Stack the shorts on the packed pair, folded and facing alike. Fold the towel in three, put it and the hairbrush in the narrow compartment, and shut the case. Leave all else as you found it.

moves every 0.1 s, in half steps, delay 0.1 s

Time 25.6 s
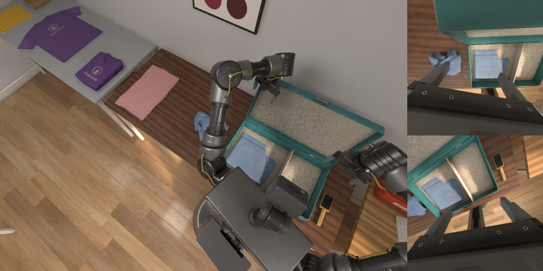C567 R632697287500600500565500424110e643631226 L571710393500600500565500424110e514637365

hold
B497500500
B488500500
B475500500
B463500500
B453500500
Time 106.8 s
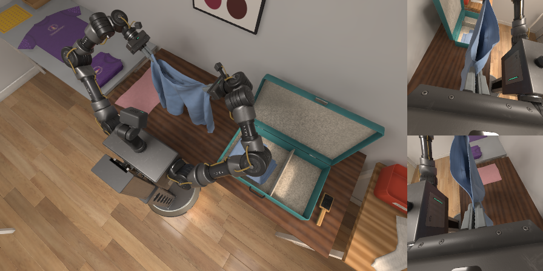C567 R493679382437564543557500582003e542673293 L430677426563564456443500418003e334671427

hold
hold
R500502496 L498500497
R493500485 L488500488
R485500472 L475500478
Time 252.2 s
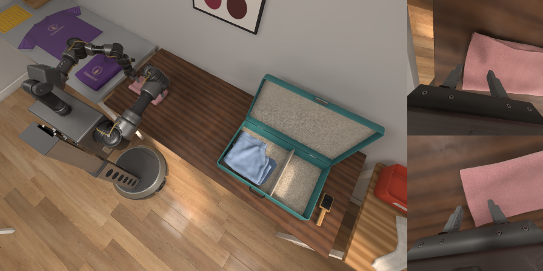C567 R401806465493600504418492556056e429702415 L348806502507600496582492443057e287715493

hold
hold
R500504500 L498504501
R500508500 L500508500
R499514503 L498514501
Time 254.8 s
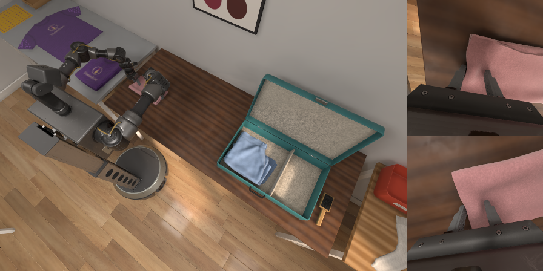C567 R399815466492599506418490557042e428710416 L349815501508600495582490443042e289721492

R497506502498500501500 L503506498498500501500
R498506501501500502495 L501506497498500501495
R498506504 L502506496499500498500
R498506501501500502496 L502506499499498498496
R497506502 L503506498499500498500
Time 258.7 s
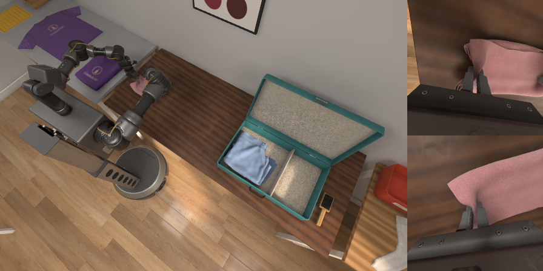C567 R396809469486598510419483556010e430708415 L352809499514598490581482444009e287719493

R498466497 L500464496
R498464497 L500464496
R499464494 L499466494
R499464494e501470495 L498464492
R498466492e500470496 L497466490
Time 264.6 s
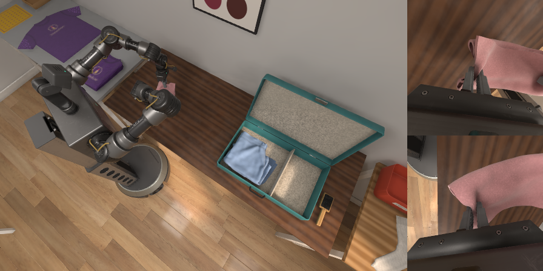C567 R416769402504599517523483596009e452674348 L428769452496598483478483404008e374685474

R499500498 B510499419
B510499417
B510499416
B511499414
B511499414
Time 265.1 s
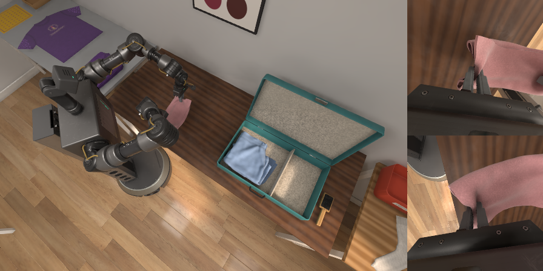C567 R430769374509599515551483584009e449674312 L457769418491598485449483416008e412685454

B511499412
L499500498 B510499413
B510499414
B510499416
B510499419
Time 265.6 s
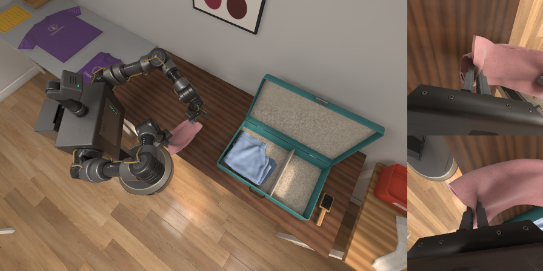C567 R435769345513599511573483566009e437674283 L473769379487598488427482434008e439685430

B510499420
B509499424
B509499426
L498498501 B508499432
B508499435
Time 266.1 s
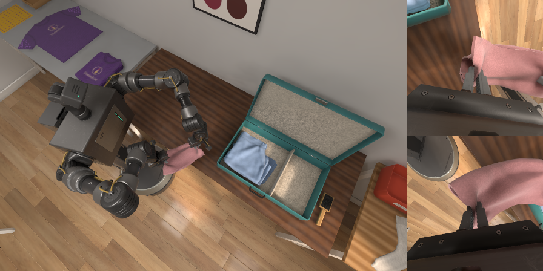C567 R432769315515599507589483542009e416674256 L478769337484598493411483457008e460685396

B507499439
B507499445
B506499450
B505499457
L499500503 B504499462
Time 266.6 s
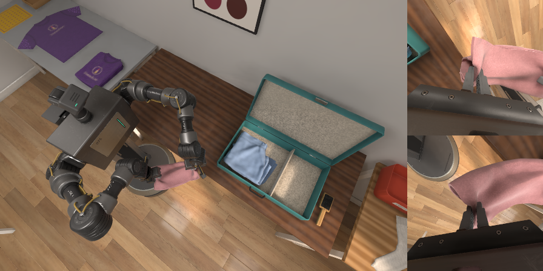C567 R423769293517599504596483520009e392674238 L473769304483598497404483479008e469685363

R499498503 B504499468
B503499475
R501500502 L501498502 B502500482
L502498503 B501500488
R502500503
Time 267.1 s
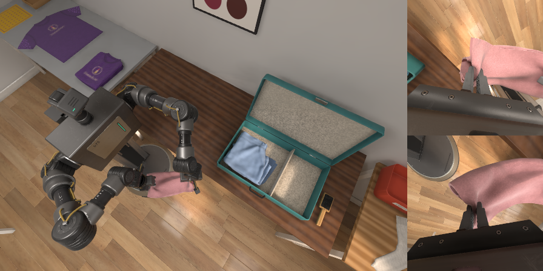C567 R418769284517599502598483511009e383674233 L469769290483598498402483489008e470685352

B503500498
R501498502500500500500 L501500502 B509500500
L502502499500500500500 B516500501
B523500502
B530500502
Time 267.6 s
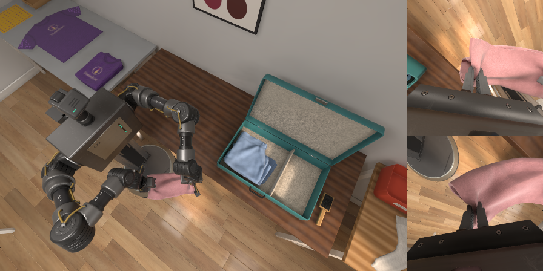C567 R421768281517598502598483510009e387674229 L472769287483599498402483490008e476685347

B536500503
B541500503
R500500500 B548500503
B552500502
B558500502
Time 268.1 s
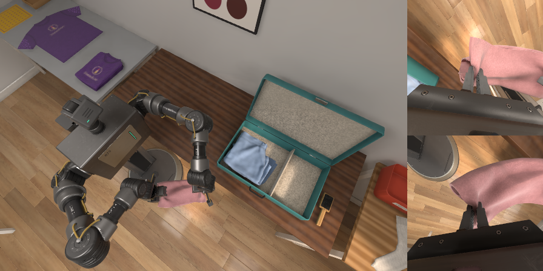C567 R438769269517598502598483511009e406674216 L490769275483599498402483489008e495685334

B561500501
B565500501
B569500501
B570500501
B571500501
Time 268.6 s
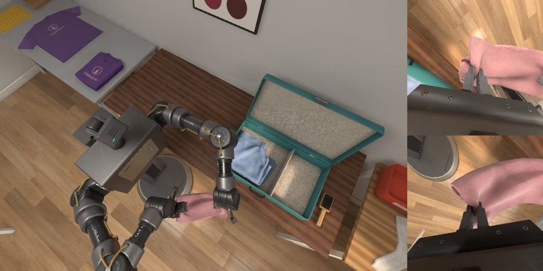C567 R464769252517599502598483511009e429674200 L515769257483599498402483489008e517685318

B573500501
B574500501
B574500500
B572500500
B571500500
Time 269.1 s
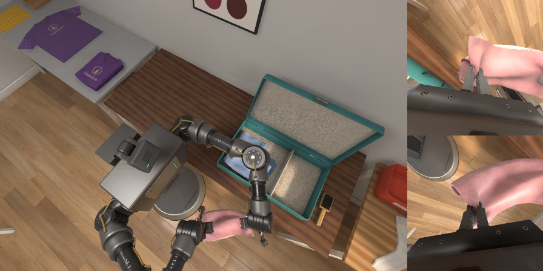C567 R499769227517599502598483510009e467674174 L550769233483598498402483489008e555685292

B567501500
B565501500
B561500499
B557500498
B552500500
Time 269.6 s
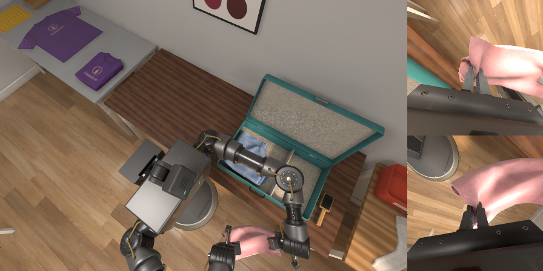C567 R525769209517599502598483511009e490674158 L576769215483598498402483489008e578685276

B547500500
B541500500
B536500500
B528500500
B522500500
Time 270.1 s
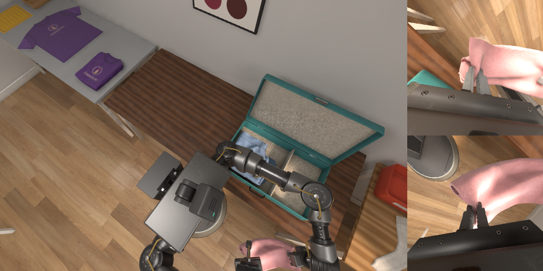C567 R545769195517599502598483511009e509674144 L596769201483598498402483489008e598685262

B515500500
B508500499
B503500501
B503500509
B505500520
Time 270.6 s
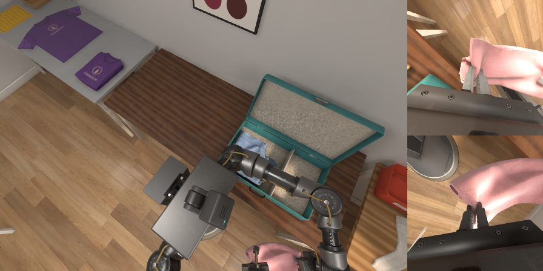C567 R551769192517599502598483511009e517674141 L602769197483598498402483489008e604685260

L504500502 B508501531
R505502501 B511501542
B514501552
R502500503 L502500503 B515501559
R499498503500498500500 B517501567
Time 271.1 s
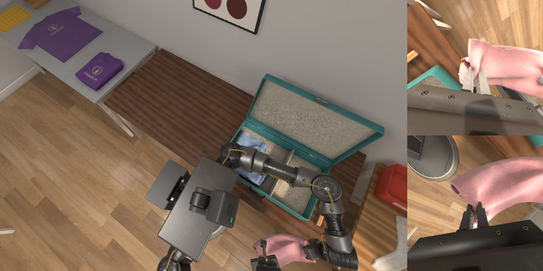C567 R563769199517599504596483522009e535674144 L613769211483598496404483477008e607685272

L499500503500498500500 B519502573
B521502577
L502500503 B521502579
B521502579
B521502579
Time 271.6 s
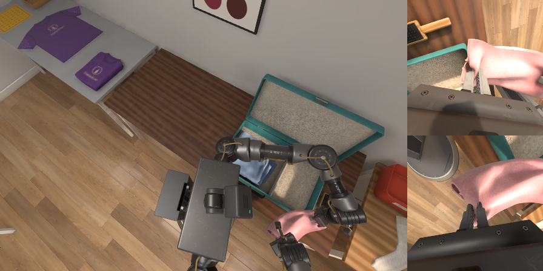C567 R589769223514599509585483550009e582674165 L633769250485598491416482449008e609685310

R497498502499498498500 B521502578
B520502575
B518502568
R499500498 B516502562
B514501554
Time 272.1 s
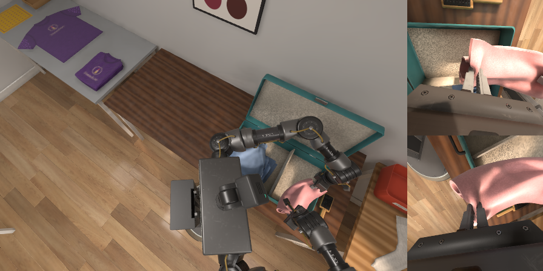C567 R604769249512599512569483571008e609674187 L640769286488598488431482430008e602685335

B513501547
L498498497 B510501536
L501500497 B507501527
B504501515
R497498495 L499498494
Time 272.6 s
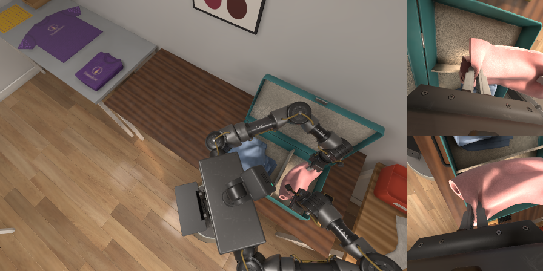C567 R610769267510599514556483581008e625674207 L640769309490598486443482419008e595685351

hold
hold
R500500500500500500500
R501500502
hold
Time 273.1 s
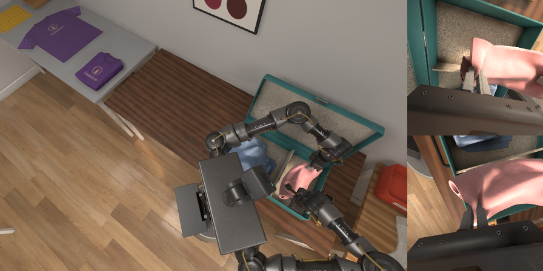C567 R610769266510598514556483581008e625674207 L640769309490598486444483419008e595685351

hold
hold
hold
hold
R507502503 L507502503
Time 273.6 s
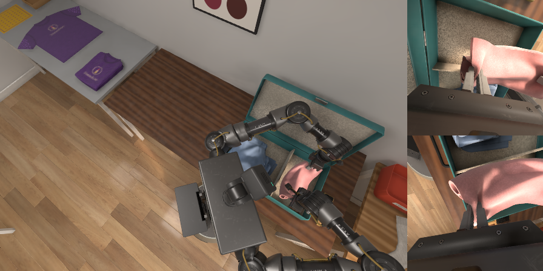C567 R610769267510598514556483581008e625674207 L640769309490598486444483419008e595685351

R515504505 L515504505
R524508509498500501500 L524508509502500499500
R530512510 L530512510503500498500
R532518511497498502500 L530518510503498498500
R530520510 L530520510
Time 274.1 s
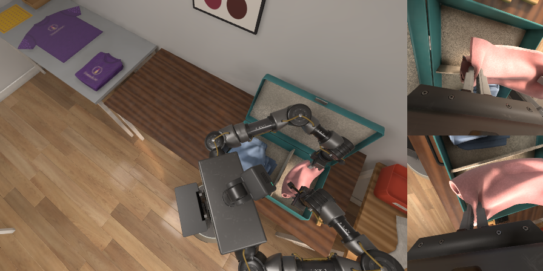C567 R614770268510599513557484581008e626676207 L644770310490599487443484419008e596686348

R525522511498498501500 L525522511503498498500
R521522508498500501500 L521522508502500496500
R518526506497500502500 L516526507502500496500
R512532504 L513530506505500497500
R510536505497498502500 L513534506505498497500
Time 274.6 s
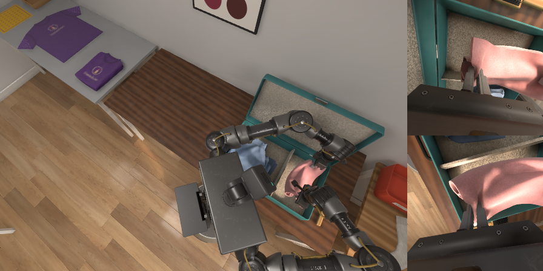C567 R621777271508599510557487581008e629683210 L650777313492599489443487419008e599692343

R509538504497500502500 L512538504
R508540502497500502500 L509542504502500496500
R505540501497500502500 L507542503504500495500
R503540501497500502500e504522514 L504540502505500497500
R500538500497500502500 L503536501505500497500
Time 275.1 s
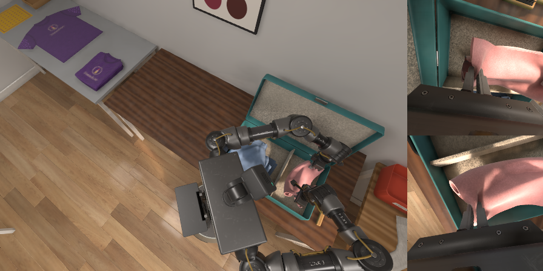C567 R623786271506599508557490582008e630689213 L652786314495600492443490418008e600698341

R499538498497498502500 L500538500
R499538498497498502500 L501538502503500498500
R499540498497500502500 L501540502503498498500
R499538498497500502500 L501540502504500495500
R499538498497500502500 L500538500504500495500
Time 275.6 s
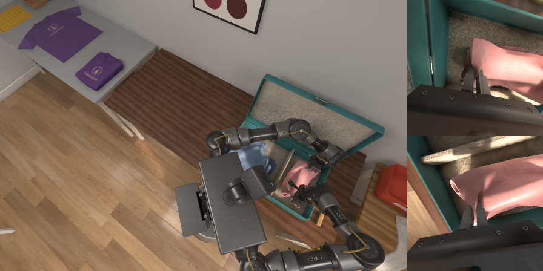C567 R623797271504600505557494582008e631697217 L653797314496600495443494418008e601705340

R499538498497500502500 L498538501
R497540499495500503500 L500538500503500498500e504518491
R497538499 L501540502505500497500
R499536498497500502500 L501536502505500497500
R501532497497500502500 L501532502505500497500
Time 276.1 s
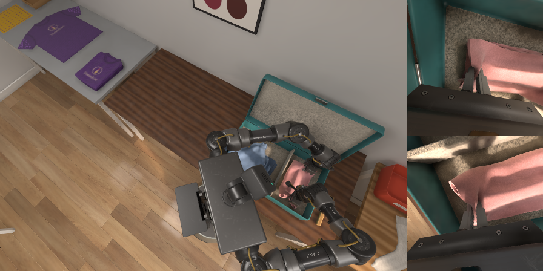C567 R623806271502600502557497582008e632704219 L653806314498600498443497418008e602710338

R499526498497500502500 L501526502
R498520501 L501520502
R498512501498500501500 L500512500
hold
L500504500502500499500
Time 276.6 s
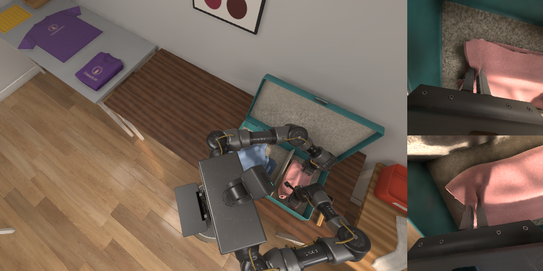C567 R623812271501600500557499582008e632708221 L653812315500600500443500418008e602714337

hold
hold
R496504498499500503507 L502502503500500500507
R494504494498500504514 L503502505502500499514
R493504492 L505502509
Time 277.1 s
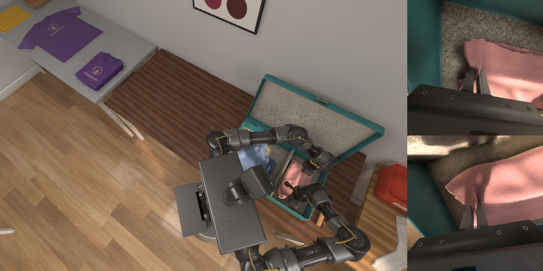C567 R623812271500600500557500582015e632708221 L653812315500600500443500418016e602714337

R493502492497500502509 L506500506503500498509
R494498490497500502500 L507498508
R495498491497500502508 L506498506503500498508
R495500491497500502500 L505498509505500497500
R495500491495500503508 L505500509505500497508
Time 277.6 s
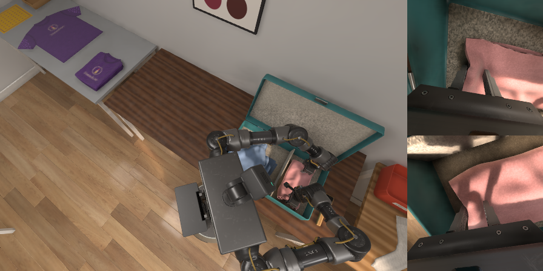C567 R621812269498600497557503582039e632708221 L655811317502600503443503418039e602714336

R494498490495500503500 L506500510
R495498491495500503507 L505498509502500496507
R493498492 L505498509504500495500
R496498493497500502500 L504498507505500497500
R497500495
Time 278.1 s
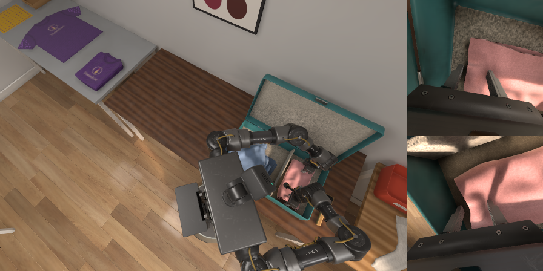C567 R620811267496600494557507582054e632707221 L656811319505600506443508418054e602713337

Re499492505
hold
hold
L501502502
hold
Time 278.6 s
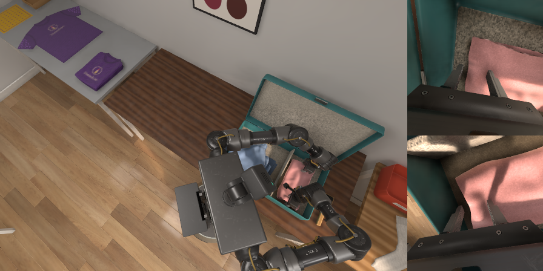C567 R620811266496600493557508582054e631706222 L656811319505600507443509418054e602713336

hold
R500486500 L499486498
R501470502 L499472498498500501500
R502452503502500499500 L498452497497500502500
R502440503503502498500 L494442494495500503500
R508428502505510497500 L488430491495500503500
